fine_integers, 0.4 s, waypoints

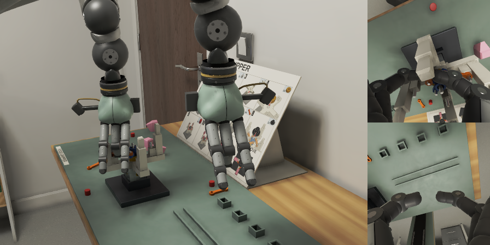R 502 -287 181, 1 0 -100, -26 -97 0, 20, tips 0 -20 129, 23 101 131, 0 18 130, -23 102 129. L 398 -8 116, 2 2 -100, 42 91 3, 8, tips 0 14 129, 23 -101 131, 0 -12 131, -23 -100 132. Base. Camera 172 -856 479, 40 86 -32, 90 -43 -4
50223,-28706,18139,31140,-4098,107,1961,0,-1959,12918,2303,10088,13078,0,1772,13036,-2303,10240,12942,39794,-764,11629,6774,30559,371,847,0,1407,12920,2303,-10073,13053,0,-1210,13072,-2303,-9967,13163,0,0,0

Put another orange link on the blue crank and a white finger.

50219,-28693,18145,31143,-3960,-16,1934,0,-1944,12920,2303,10278,12861,0,1745,12988,-2303,10255,12914,39810,-790,14670,6640,30588,346,874,0,1445,12935,2303,-10214,12921,0,-1224,13065,-2303,-10260,12903,6,-25,-2
